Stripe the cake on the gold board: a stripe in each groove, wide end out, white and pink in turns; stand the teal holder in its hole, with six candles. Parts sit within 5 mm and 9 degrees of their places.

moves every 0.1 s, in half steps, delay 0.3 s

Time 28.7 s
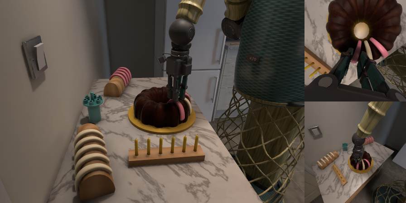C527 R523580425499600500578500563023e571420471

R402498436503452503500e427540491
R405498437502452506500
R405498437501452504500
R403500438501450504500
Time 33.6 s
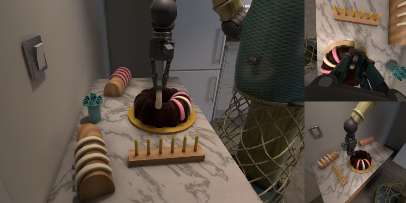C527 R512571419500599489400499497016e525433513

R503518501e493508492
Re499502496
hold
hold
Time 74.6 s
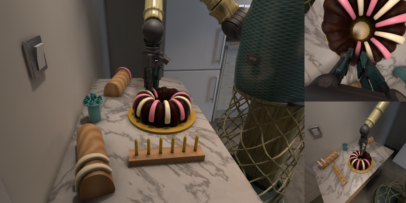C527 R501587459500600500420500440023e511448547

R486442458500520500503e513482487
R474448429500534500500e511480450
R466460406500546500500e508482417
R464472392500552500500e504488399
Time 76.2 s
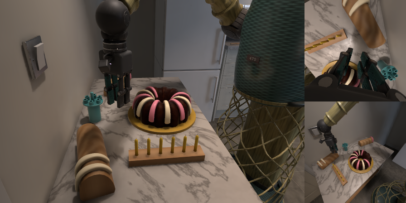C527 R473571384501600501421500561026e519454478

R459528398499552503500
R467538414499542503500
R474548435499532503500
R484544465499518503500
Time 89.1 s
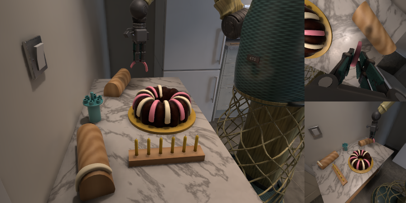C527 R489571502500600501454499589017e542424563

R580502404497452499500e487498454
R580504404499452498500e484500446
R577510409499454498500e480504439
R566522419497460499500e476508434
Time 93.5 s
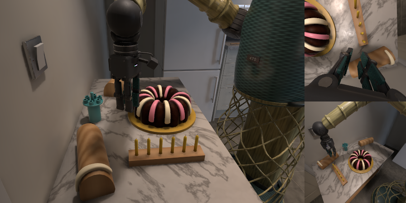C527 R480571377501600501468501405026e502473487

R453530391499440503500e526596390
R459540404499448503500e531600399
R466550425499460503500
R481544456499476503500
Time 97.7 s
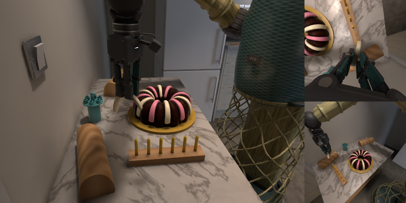C527 R487557382499600499441499419017e508457496

R563502605501576497500e549426566
R561500606502576499500e556428559
R560500604502578499500e563428557
R560502604499578498500
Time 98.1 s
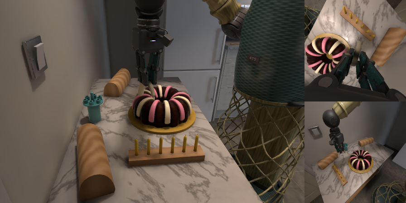C527 R500557405499600499406499465017e517441512

R561502606499576498500
R561504606502576499500
R561510606502576499500
R558526599502572499500e577452516
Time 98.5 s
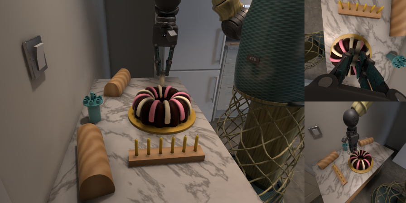C527 R514557428500600499402500522017e533425525

R553548590502566499500e564464491
R534572563502546499500
R515590527500522500500
R503580503
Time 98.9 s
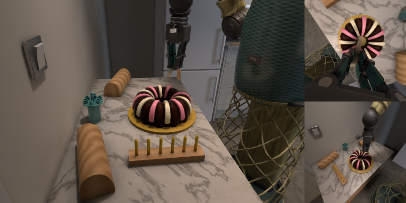C527 R527561450499600500429500570017e551414528

R499554498
R500526500500498500500
R501508502
hold
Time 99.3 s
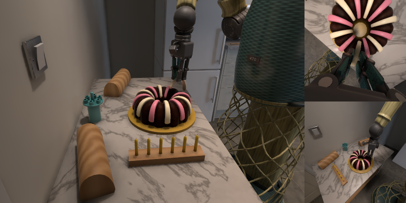C527 R530578456500600500441500580017e549416512

hold
hold
hold
R499510498
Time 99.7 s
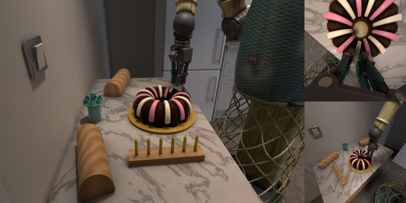C527 R530580456500600500440500580017e548417511

R499522496
R499526496
R497524497
R497518497
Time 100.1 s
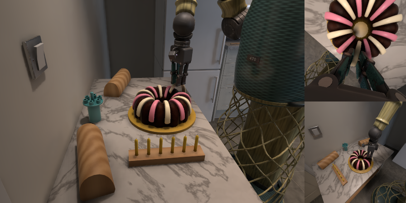C527 R530582456500600500440500580017e547418508

R499512498
R500506500
R500502500500500500510
R500500500500500500505
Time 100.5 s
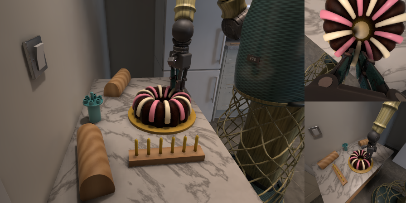C527 R529587455500600500440500580017e545420503

hold
hold
R500498500
R500488500
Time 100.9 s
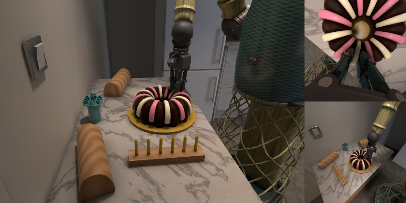C527 R529587455500600500440500580022e545420503

R499474498e499492536
R488454496500494500500e496488563
R467440490500488500507
R435448477500478500500
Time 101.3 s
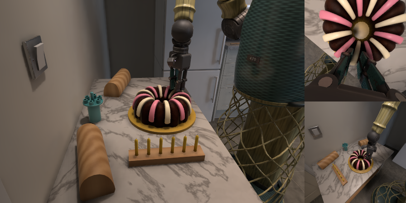C527 R529584455500600500440500580022e546419507

R407466468500466500500
R392480462502460499500
R388488462502460499500e420558533
R390492461500460500500e422562526
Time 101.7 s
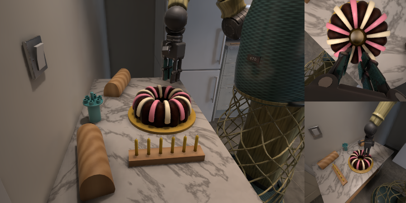C527 R516574450500600500427500568029e538421522

R390496461498460501500e431562515
R392498460499460503500e436562505
R392500460501460502500
R392500460501460502500
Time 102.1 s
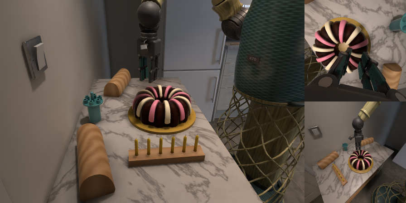C527 R491572442501600500410501543029e522435528

R392502460500460500500
R392502460498460501500e448568484
R392504460499462503500e453568478
R404506465499466503500e461562473
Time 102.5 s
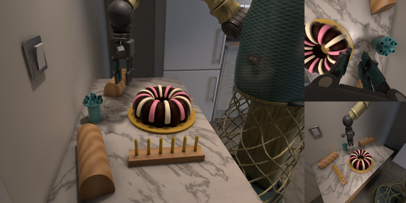C527 R467572434501600501401501514029e509449526

R422508469499470503500e470552472
R451510479499480503500e480536477
R477512487499490503500e490520484
R494508494e497508492
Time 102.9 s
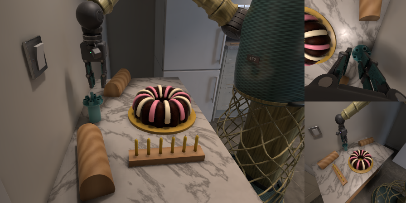C527 R445573428501600500401501487029e500463521

hold
hold
hold
hold
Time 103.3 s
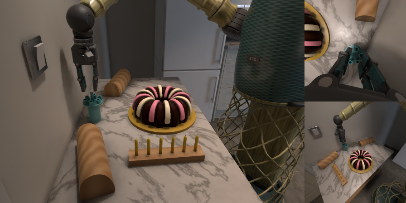C527 R442575426500600500401500483029e498466519

R500500500
R502510499
R503528501
R503540503
R503542501
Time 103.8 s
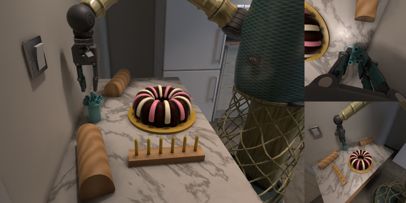C527 R442576426500600500401500483029e498466519

R503532501
R502518499
R502508499500500500479
hold
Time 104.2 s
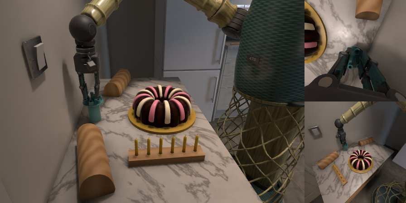C527 R442584427500600500401500483029e497469517

hold
hold
hold
hold
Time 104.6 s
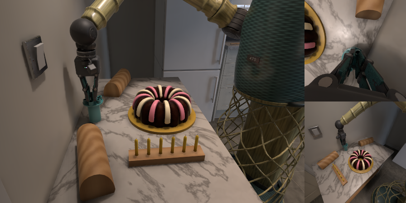C527 R442585427500600500401500483012e497469517

R502494499
R502480499
R504456501e506484513
R509430501e513470519
R525410504500498500500e523452526
R547400509e534440533
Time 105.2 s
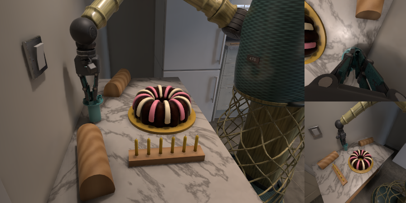C527 R443583427500600500401500483012e498468518

R571408512e541436539
R592426516502498499500e541436541
R606450519502496499500e541442541
R613470521e541448539
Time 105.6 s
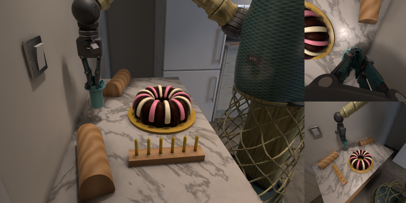C527 R450563428500600499402500482012e505455526

R617486522501496497500e537456536
R620494523501496497500e535460530
R621502523e536462526
R621504523500496500500e537464521
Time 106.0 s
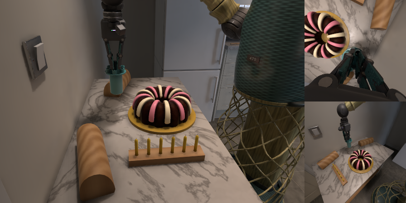C527 R473554432499600500402499480012e514443534

R612504519e533468516
R599506518501496497500
R577512514
R545516508
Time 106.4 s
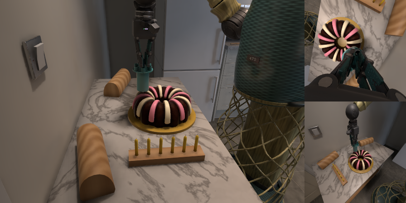C527 R496554436499600500403499477012e520437538

R520514504
R506506500
hold
hold
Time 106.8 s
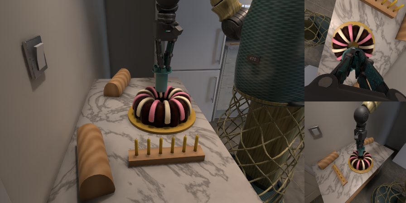C527 R513556439500600500403500476012e525432539

hold
hold
hold
R501500497
hold
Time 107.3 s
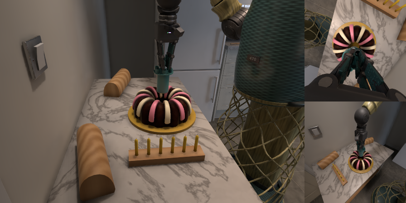C527 R513557439500600500403500476012e525432539

hold
hold
R502512499
R502528499
R502550499
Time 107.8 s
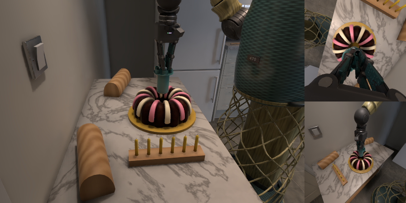C527 R513557439500600500403500476012e525432538

R502568499e477520468
R501576502e473526463
R500572500e478522461
R502554499e485516467
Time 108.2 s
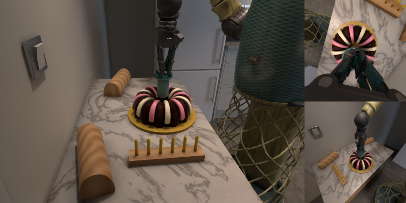C527 R514565439500600500403500476012e521435533

R502536499
R502516499
hold
R500498500
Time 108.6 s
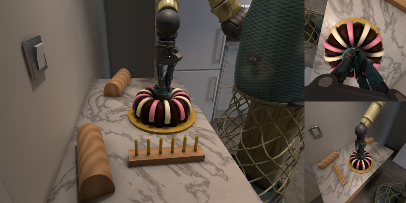C527 R514579439500600500403500476012e517439525

R500498500
hold
R500502500
R500504500
R500504500
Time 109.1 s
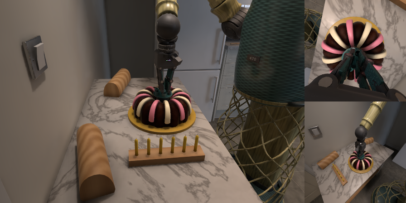C527 R514581439500600500403500476012e517439525

R500504500
hold
R500502500500500500512
hold
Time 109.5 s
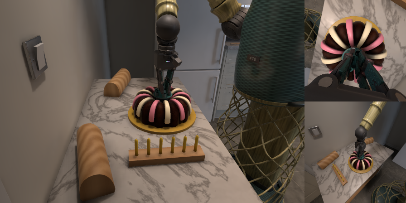C527 R514582439500600500403500476012e517439524

hold
R502500499
R502498499
R500486500
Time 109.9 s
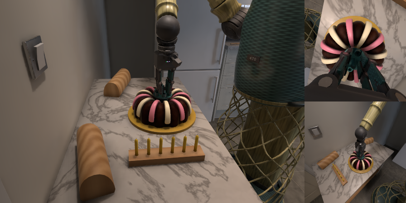C527 R513582439500600500403500476024e517439524

R500472500
R503446495500500500497
R509430482e520480527
R521444444500502500500e516484480
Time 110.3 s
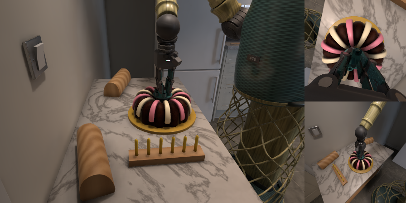C527 R513579439500600500403500476024e518438526

R534470406500506500500e513492426
R539488384500506500500e514498398
R543496382500506500500e515504394
R543498389500506500500e518508395
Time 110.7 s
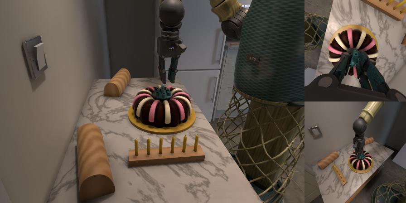C527 R517567428500600500402500478021e522435521

R541502389498506501500e520512396
R542510385497506499500e520518396
R542518385497508499500e520526396
R538534392498508501500e520536396
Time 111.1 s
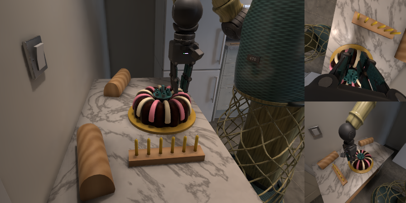C527 R526567403499600501402500482021e526436498

R535552404
R525568428498502501500
R514574455498504501500
R506558479
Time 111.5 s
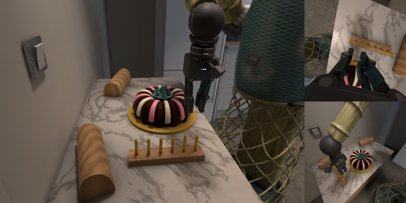C527 R535574379500600501401500487021e530444474

R503538495
R499516503
R501506502
hold
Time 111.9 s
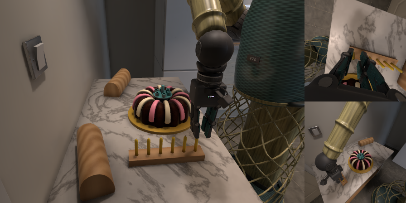C527 R537586373500600500401500489021e532451464

R500500500
hold
hold
hold
hold
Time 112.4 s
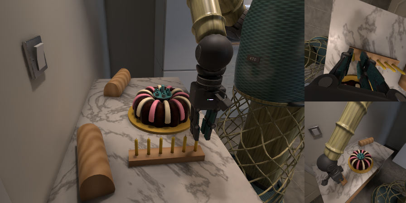C527 R537587373500600500401500489021e532451463

hold
R501516502
R503532501e490520489
R502538499e489522487
R500532500e496516487
R502522499e499512490
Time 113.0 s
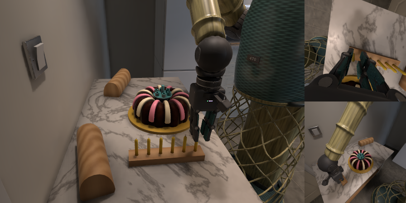C527 R537591373500600500401500489021e531453462

R503512501500500500486e500506494
Re499502498
hold
R500500500
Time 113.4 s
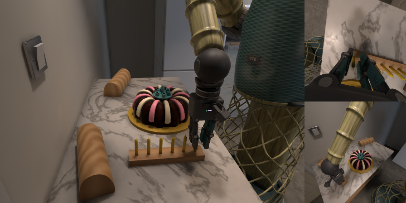C527 R537596373500600500401500489017e530456460

R500498500
R500488500
R500472500
R501448502
R499424504
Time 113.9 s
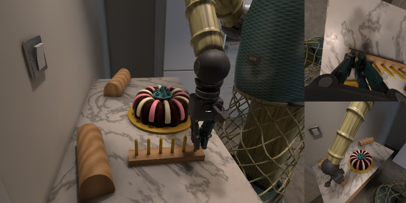C527 R537596373500600500401500489009e530455460

R496404512
R494394525e501450567
R487396542
R478406560
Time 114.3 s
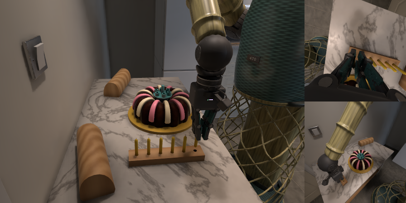C527 R537582374500600500401500489009e532447468

R474422578
R470440592e486464604
R465460603
R460478608
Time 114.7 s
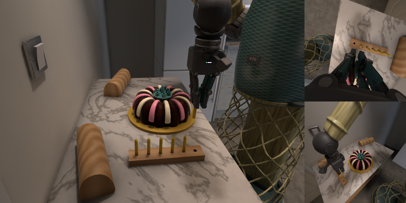C527 R534563382500600500401499489009e532438482

R461490610e486488604
R463496609e484494604
R461500610e488496603
R462504612e492500602
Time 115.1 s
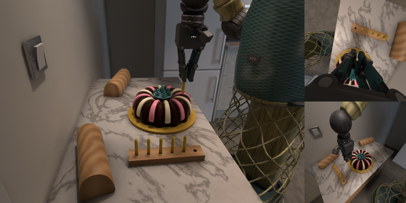C527 R525553407500600499401500489009e529430512

R462512612e491506600
R465522604e492512589
R473544577e488516553
R484560546e483518512
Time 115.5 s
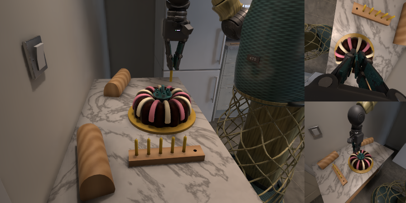C527 R517553431500600499401500489009e526430535

R492554520e484514491
R499536504
R503516501
hold
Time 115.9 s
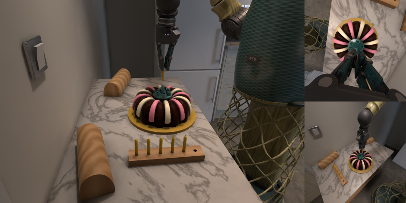C527 R512563446500600499401500489009e523434542

hold
R499500498
hold
hold
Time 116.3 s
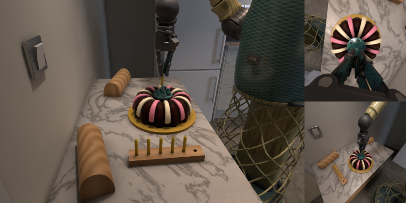C527 R513566446500600500401500489009e523434540

hold
R501500497
hold
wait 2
R500506500
